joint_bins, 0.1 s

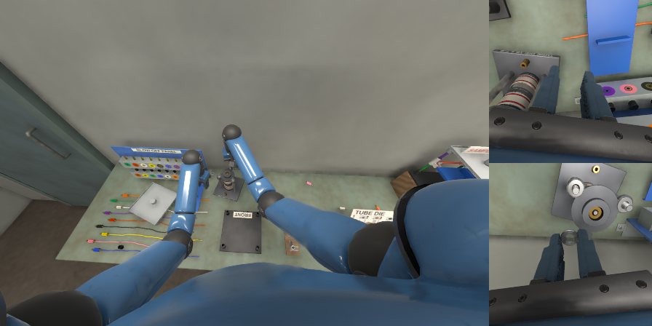R joints -18 32 78 0 -109 18, 596 -53 214, 2 0 -100, 1 100 0, 22. L joints -11 20 86 0 -106 -21, 545 121 150, 0 0 -100, 54 84 0, 31. Torso joints 785. Base. Camera 103 -14 901, 58 -11 -81, -19 -98 0

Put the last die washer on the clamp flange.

127 136 114 128 133 127 25 128 128 128 128 128 128 83 128 128 128 128
